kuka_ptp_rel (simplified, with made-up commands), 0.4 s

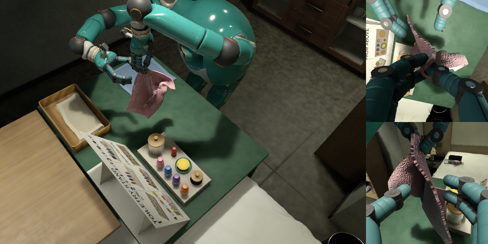R joints 110 47 -55 69 -24 70 -159, 542 67 311, -36 92 -17, 93 37 0, 42, tips 0 -30 145, 12 29 146, -12 29 146. L joints 151 54 -82 70 -60 112 -113, 518 115 364, 0 -1 -100, -98 -21 0, 0, tips 0 5 146, 12 -6 147, -12 -6 147. Torso joints 355. Base. Camera 942 719 1057, -43 -40 -81, -73 68 5

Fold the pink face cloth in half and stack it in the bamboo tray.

; hold
